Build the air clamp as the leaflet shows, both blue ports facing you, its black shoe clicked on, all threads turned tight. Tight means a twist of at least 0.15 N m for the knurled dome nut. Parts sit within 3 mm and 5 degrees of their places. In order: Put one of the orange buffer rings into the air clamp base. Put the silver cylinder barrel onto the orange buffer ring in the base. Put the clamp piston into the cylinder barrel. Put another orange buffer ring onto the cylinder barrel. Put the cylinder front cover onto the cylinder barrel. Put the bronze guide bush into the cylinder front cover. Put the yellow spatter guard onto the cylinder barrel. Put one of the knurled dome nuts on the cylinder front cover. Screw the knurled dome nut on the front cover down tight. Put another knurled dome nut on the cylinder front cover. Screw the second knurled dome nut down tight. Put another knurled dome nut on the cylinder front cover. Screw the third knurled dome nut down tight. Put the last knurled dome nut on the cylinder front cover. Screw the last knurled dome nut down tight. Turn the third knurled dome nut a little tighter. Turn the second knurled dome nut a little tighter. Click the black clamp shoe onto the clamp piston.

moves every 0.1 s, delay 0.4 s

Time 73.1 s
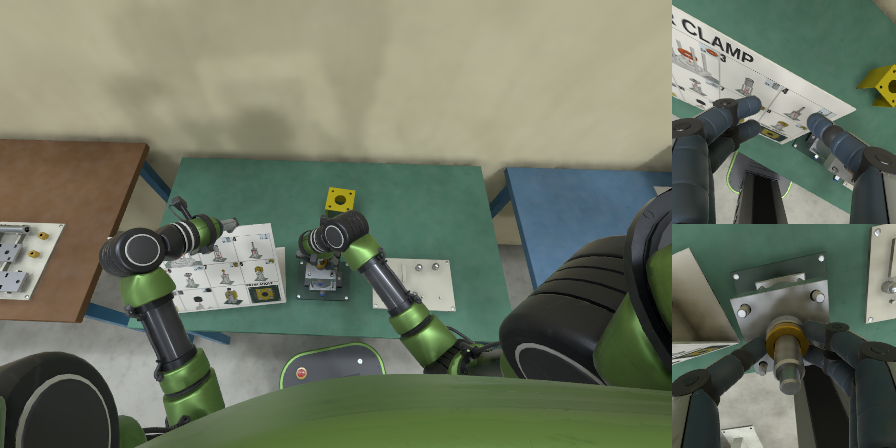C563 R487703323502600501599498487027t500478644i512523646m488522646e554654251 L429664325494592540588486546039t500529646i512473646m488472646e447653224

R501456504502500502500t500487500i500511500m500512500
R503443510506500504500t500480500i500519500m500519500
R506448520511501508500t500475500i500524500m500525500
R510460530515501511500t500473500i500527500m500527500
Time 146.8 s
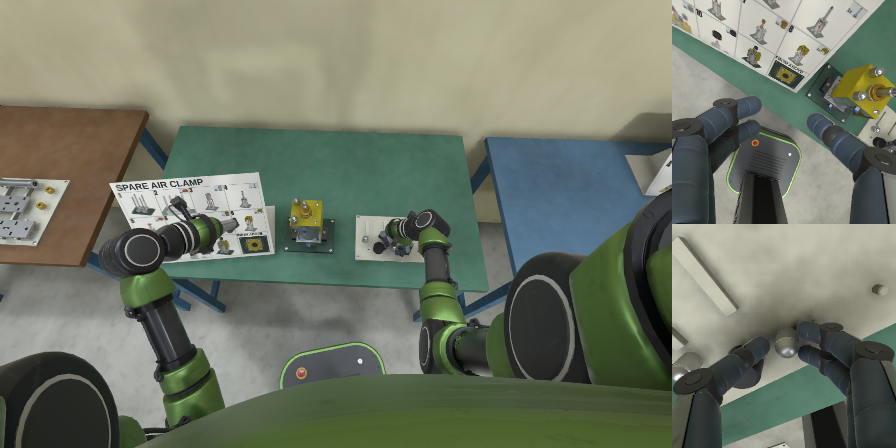C563 R546742351500600500587500451023t500479645i512519647m488519646e551654263 L429664325494592540588486546039t500529646i512473646m488472646e447653223

R499499499500500500500t500500499i500500499
Rt500503498i500497498m500499499
R500498499500500500500t500507497i500494498m500496498
R499487499501500500500t500511496i500492498m500494497
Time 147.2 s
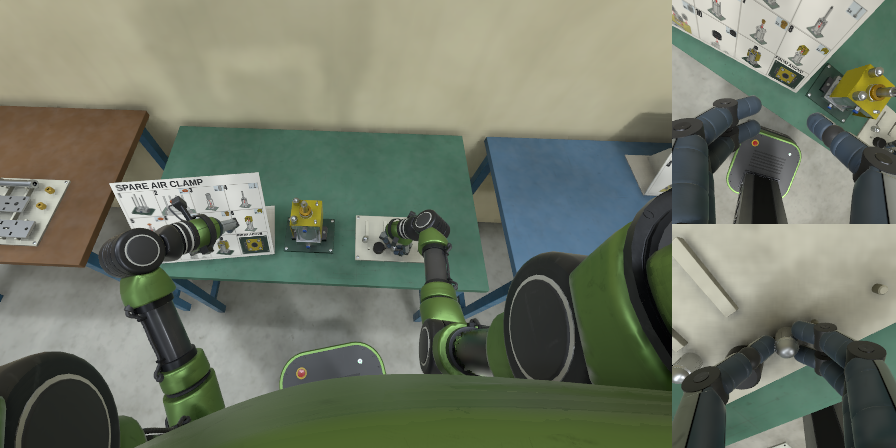C563 R546742351500600500587500450012t500485646i512515647m488515646e551654263 L429664325494592540588486546039t500529646i512473646m488472646e447653223

R496474500503499500500i500492497m500493497
R486464503509499501500i500492497m500492497
R475459506515498503500
R465461508520498504500
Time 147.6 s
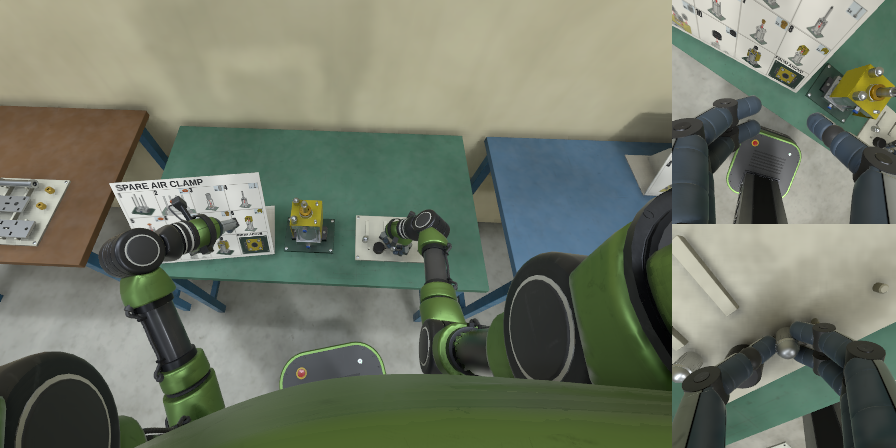C563 R546742351500600500587500450010t500486645i512513646m488514647e551654263 L429664325494592540588486546039t500529646i512473646m488472646e447653223

R458463511523498505500
R452464513524498506500
R447463515522498506500
R444462517518497506500
